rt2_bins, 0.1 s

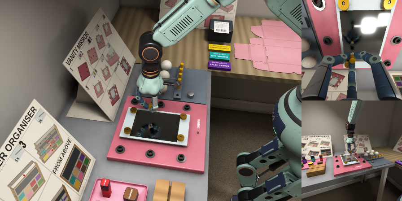R 531 72 100, 0 -1 -100, 52 86 -1, 10, tips 0 -12 146, 13 7 146, -11 6 146. Base. Camera 407 822 841, 12 -72 -68, -99 -17 1

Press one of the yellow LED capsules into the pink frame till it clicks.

0 137 145 127 128 128 128 255 128 128 128 128 128 128 128 128 128 128 128 128
